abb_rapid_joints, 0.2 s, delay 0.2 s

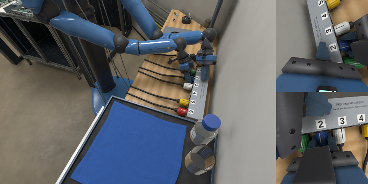R joints -46 53 42 -20 -73 17, 630 241 27, 50 4 -86, 44 -87 22, 37. L joints 17 35 80 36 -93 77, 698 267 74, 46 -47 -75, -86 -4 -50, 0. Torso joints 550. Base. Camera 887 -351 716, -47 35 -81, 66 75 -6
T_ROB_R: MoveAbsJ [-45.5,53.1,42.1,-20.3,-73.0,17.4], vmax, fine, tool0;
T_ROB_R: g_MoveTo 36.8;
T_ROB_L: MoveAbsJ [16.9,35.2,79.5,35.7,-92.6,76.7], vmax, fine, tool0;
T_ROB_L: g_MoveTo 0.0;
Set_torso [549.7];
Set_base [0.0,0.0,0.0];

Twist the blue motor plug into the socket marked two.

T_ROB_R: MoveAbsJ [-42.1,51.5,45.9,-9.0,-71.3,15.4], vmax, fine, tool0;
T_ROB_R: g_MoveTo 27.4;
T_ROB_L: MoveAbsJ [16.7,35.7,76.0,35.4,-92.8,76.6], vmax, fine, tool0;
T_ROB_L: g_MoveTo 1.1;
Set_torso [548.5];
Set_base [0.1,0.0,0.0];
